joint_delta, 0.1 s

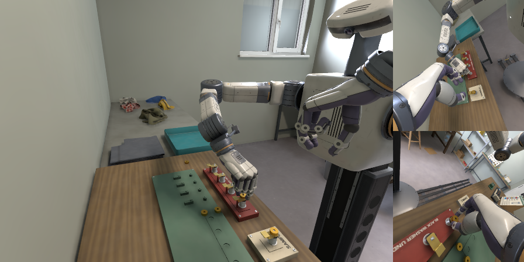R joints 90 31 -100 101 123 -54 -62, 432 10 66, -1 8 -100, -46 89 7, 7, tips 17 30 125, 16 60 126, 6 45 63, -11 43 56, -22 42 51. L joints 71 52 -28 122 111 -98 -4, 379 180 293, 0 0 -100, -23 97 0, 25, tips 15 -27 124, 24 -67 125, 6 -67 125, -10 -40 66, -21 -39 59. Torso joints 661. Base. Camera 740 439 457, -32 -88 -35, -94 34 0

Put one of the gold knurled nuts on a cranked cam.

R505504506503503492503505t500496500i500504500m500500500r500500500l500500500 L500500500500500500500501t500500500i500499500m500499500r500500499l500500500
